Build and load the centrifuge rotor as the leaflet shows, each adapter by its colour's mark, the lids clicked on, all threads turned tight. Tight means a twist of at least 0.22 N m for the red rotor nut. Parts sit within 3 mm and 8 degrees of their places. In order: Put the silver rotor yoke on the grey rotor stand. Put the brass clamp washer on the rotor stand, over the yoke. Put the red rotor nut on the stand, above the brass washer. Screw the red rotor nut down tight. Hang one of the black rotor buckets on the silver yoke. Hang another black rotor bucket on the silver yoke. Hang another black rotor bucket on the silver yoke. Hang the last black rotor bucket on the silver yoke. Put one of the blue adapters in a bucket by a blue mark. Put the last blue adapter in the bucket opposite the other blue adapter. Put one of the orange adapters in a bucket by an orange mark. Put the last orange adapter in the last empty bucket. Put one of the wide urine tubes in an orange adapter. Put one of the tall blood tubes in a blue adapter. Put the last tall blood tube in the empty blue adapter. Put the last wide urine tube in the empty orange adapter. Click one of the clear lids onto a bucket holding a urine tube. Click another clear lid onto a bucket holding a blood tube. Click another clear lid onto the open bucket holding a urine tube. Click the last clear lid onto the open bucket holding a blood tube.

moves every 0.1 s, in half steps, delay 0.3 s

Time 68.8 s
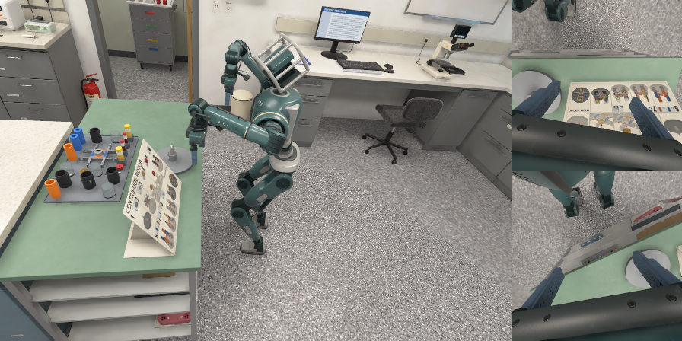C541 R489682591500600500490500401110e494641665 L464692483500600500489500401110e536654466

hold
B500500502
B500499507
B501497513
B502495520
B502494527
B502493534
B503492539
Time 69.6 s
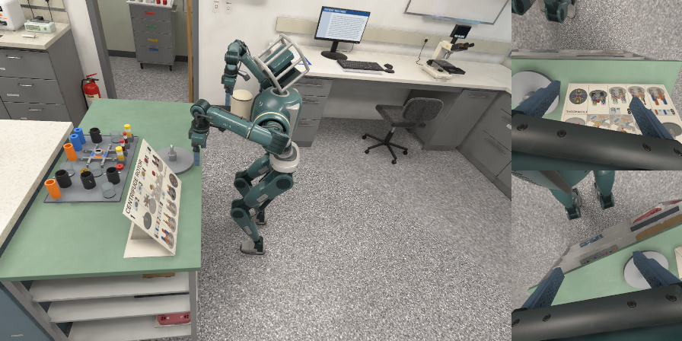C541 R489682590500600500493500400110e492641664 L467692481500600500492500400110e538654466

B503490545
B504489551
B504488556
B505487561
B505486565
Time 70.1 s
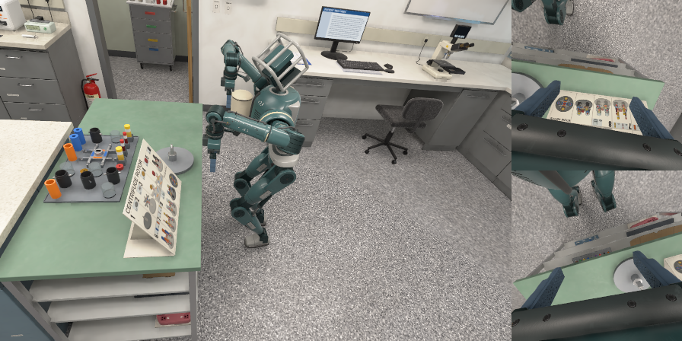C541 R488682584500600500507500400110e482641659 L483692474500600500507500400110e554654469

B505485570
B505485574
B506484576
B507484578
B507483580
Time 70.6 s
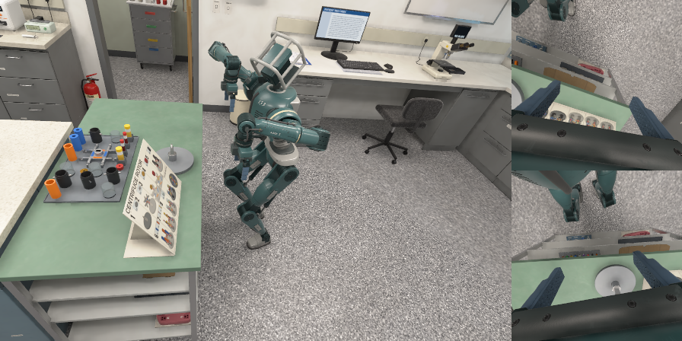C541 R490682575500600500532500405110e466641646 L512692466500600500531500405110e581654478

B506483581
B506483583
B507483584
B507483582
B506482583
